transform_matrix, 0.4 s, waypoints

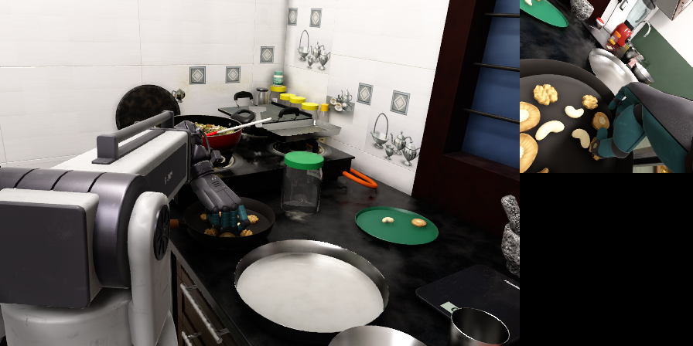R 379 316 867, 2 -9 -100, 34 -93 9, 20, tips 17 21 105, 16 75 106, 7 36 86, -9 31 77, -18 32 68. Base. Camera 18 -405 1319, 48 80 -35, 86 -50 5
matrix: 0.939 0.344 0.019 0.379 0.345 -0.934 -0.090 0.316 -0.013 0.092 -0.996 0.867; gripper: 0.020; thumb: 0.017 0.021 0.105; index: 0.016 0.075 0.106; middle: 0.007 0.036 0.086; ring: -0.009 0.031 0.077; little: -0.018 0.032 0.068
base: 0.000 0.000 0.000

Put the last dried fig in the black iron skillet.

matrix: 0.928 0.373 0.017 0.387 0.373 -0.924 -0.083 0.315 -0.015 0.084 -0.996 0.878; gripper: 0.021; thumb: 0.017 0.020 0.105; index: 0.016 0.076 0.105; middle: 0.007 0.037 0.087; ring: -0.009 0.031 0.078; little: -0.018 0.032 0.070
